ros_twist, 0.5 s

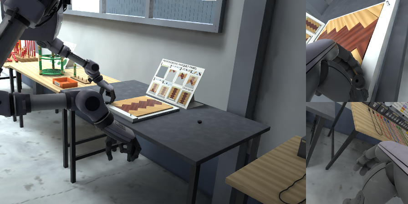R 292 -331 145, 0 0 -100, 100 0 0, 56, tips 15 11 124, 24 82 125, 5 82 125, -11 40 66, -27 38 59. L 309 543 48, -2 0 -100, -97 24 1, 29, tips 15 -25 124, 22 -69 125, 5 -68 125, -11 -41 61, -27 -38 56. Base. Camera 173 -1172 613, 23 92 -30, 97 -22 7

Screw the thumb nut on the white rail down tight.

right_twist: {linear: {x: 0.000, y: 0.000, z: 0.000}, angular: {x: 0.00, y: 0.00, z: 0.00}}
right_gripper: {position: 0.056}
right_thumb: {thumb_x: 0.000, thumb_y: 0.000, thumb_z: 0.000}
right_index: {index_x: 0.000, index_y: 0.000, index_z: 0.000}
right_middle: {middle_x: 0.000, middle_y: 0.000, middle_z: 0.000}
right_ring: {ring_x: 0.000, ring_y: 0.000, ring_z: 0.000}
right_little: {little_x: 0.000, little_y: 0.000, little_z: 0.000}
left_twist: {linear: {x: 0.004, y: -0.001, z: 0.001}, angular: {x: 0.01, y: -0.01, z: 1.17}}
left_gripper: {position: 0.029}
left_thumb: {thumb_x: 0.000, thumb_y: 0.000, thumb_z: 0.000}
left_index: {index_x: 0.000, index_y: 0.000, index_z: 0.000}
left_middle: {middle_x: 0.000, middle_y: 0.000, middle_z: 0.000}
left_ring: {ring_x: 0.000, ring_y: 0.001, ring_z: 0.005}
left_little: {little_x: 0.000, little_y: 0.001, little_z: 0.005}
cmd_vel: {linear: {x: 0.000, y: 0.000}, angular: {z: 0.000}}
